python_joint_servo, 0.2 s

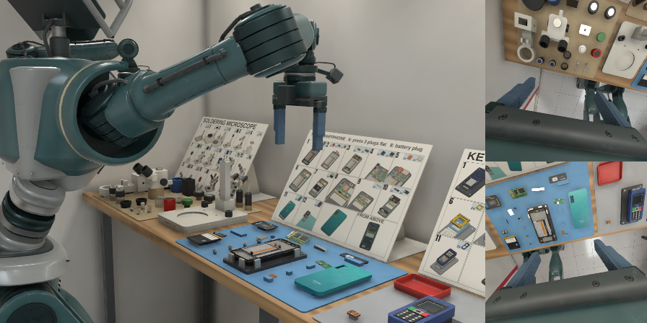R joints 137 62 -121 109 -67 95 -138, 400 -308 290, 0 0 -100, 0 -100 0, 100. L joints -6 110 19 105 113 -96 21, 365 430 296, 0 0 -100, 0 -100 0, 110. Torso joints 342. Base. Camera -278 -1025 415, 59 79 -17, 80 -60 1
right.servo_j([2.400, 1.080, -2.116, 1.901, -1.162, 1.653, -2.405])
right.gripper.move(0.100)
left.servo_j([-0.104, 1.922, 0.327, 1.834, 1.966, -1.676, 0.362])
left.gripper.move(0.110)
torso.move(0.342)
base.move(0.000, 0.000, 0.000)

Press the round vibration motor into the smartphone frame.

right.servo_j([2.310, 1.028, -2.118, 1.960, -1.199, 1.538, -2.317])
right.gripper.move(0.065)
